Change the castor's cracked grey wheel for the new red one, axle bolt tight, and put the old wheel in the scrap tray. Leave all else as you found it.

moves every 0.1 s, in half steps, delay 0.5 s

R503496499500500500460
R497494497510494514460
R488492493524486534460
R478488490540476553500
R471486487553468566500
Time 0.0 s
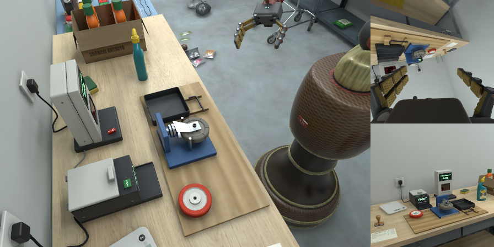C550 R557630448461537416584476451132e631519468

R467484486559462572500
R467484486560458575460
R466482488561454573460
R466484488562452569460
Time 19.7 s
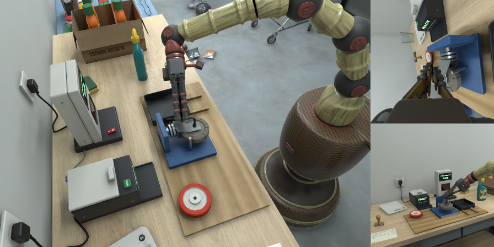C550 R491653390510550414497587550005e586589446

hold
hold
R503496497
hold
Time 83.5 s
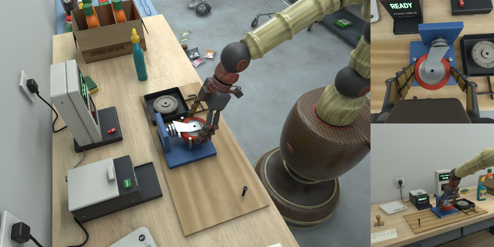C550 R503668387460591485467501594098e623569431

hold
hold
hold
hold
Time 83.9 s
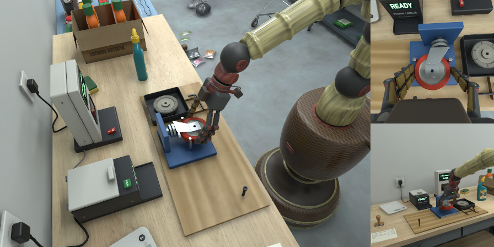C550 R502668387461591485467501594109e623569431

R511476506
R523452508
R533432503502494501500
R539432491507484498460
R539450457517464495460
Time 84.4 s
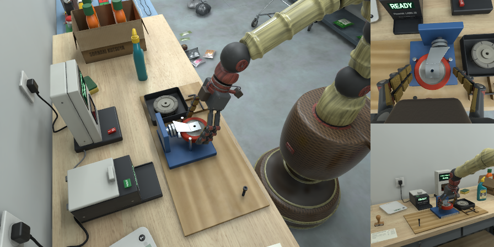C550 R502668387461591485467501594114e623569431

R539476421526444492460
R539492399531434492500
R537498397529430491500
R540498402524430492460
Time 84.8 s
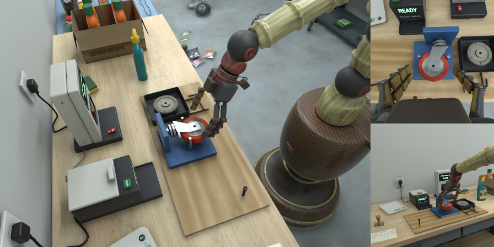C550 R509656387461591485462499592114e631565433

R542500409522430491460
R543502416521428489460
R542508424517428487460
R543512435516430486460
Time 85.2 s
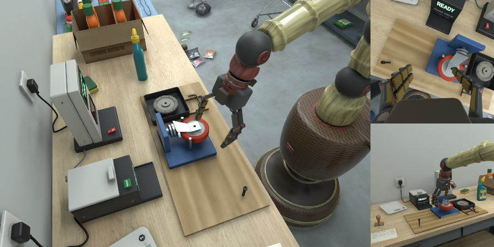C550 R517653367472596490424485563103e626567425

R546514444514430486460
R547518451510428484467
R543524458508432484500
R529536472504446489500
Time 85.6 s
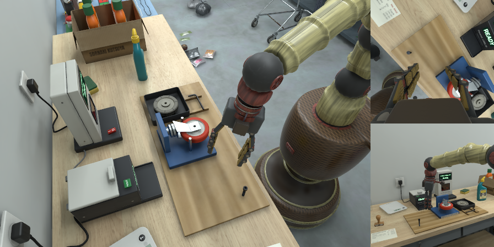C550 R526654348485599495402485512067e620570415

R516542486502460494500
R507526498501478498500
hold
hold
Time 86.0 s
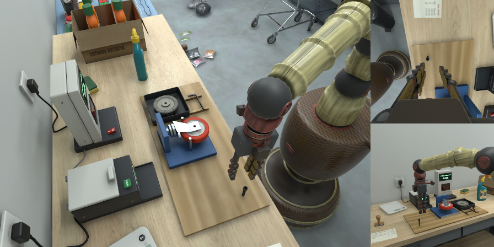C550 R535659337497600499408497460031e616575406

R503506503
R503516503
R503520503
R503518503
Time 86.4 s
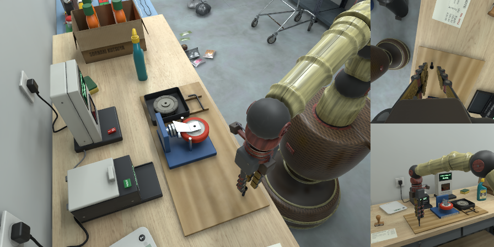C550 R537665335500600501418501443025e614577404

R501510503
hold
hold
R502496505498500499474
